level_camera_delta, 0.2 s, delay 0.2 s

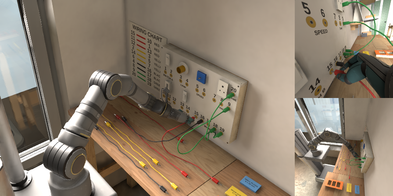R 188 864 1088, 61 61 50, 63 0 -78, 1, tips 14 29 104, 14 50 104, 5 37 53. Base. Camera 993, 0 57 82, 100 0 0

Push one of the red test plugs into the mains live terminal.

R505501505501500500499t503514494i502487495m500500501 B500500500
